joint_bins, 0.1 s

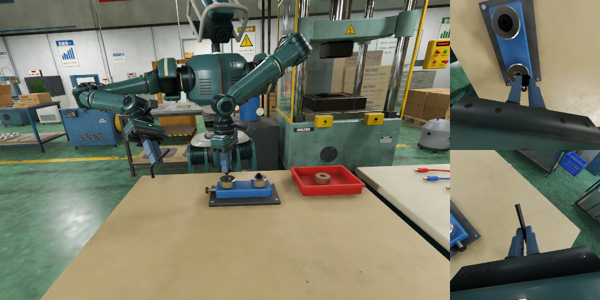R joints 67 73 -77 125 -131 45 -170, 500 -236 206, 70 30 -65, 65 -65 40, 7. L joints 107 2 -122 91 -71 60 136, 418 -31 123, 0 0 -100, 84 -54 -1, 15. Torso joints 474. Base. Camera 1091 -116 434, -93 11 -34, 14 99 -5

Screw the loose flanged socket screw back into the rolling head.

128 128 128 128 128 128 128 0 129 127 127 131 127 127 137 0 128 128 128 128
